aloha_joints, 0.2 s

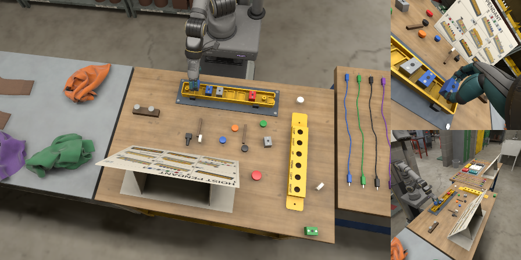R joints -29 -8 -38 122 -2 28 -5, 462 -50 83, 1 0 -100, 100 -6 1, 30, tips 13 17 104, 20 60 105, 6 61 105. Torso joints 388. Base. Camera 1036 112 1035, -37 -13 -92, -17 98 -7
[-0.507, -0.142, -0.656, 2.125, -0.037, 0.482, -0.080, 0.38, 0.013, 0.017, 0.104, 0.020, 0.060, 0.105, 0.006, 0.061, 0.105, 0.388, 0.000, 0.000, 0.000]

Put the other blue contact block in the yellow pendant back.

[-0.550, -0.103, -0.706, 2.176, 0.083, 0.400, -0.212, 0.19, 0.015, 0.041, 0.097, 0.019, 0.048, 0.102, 0.005, 0.049, 0.101, 0.388, 0.000, 0.000, 0.000]
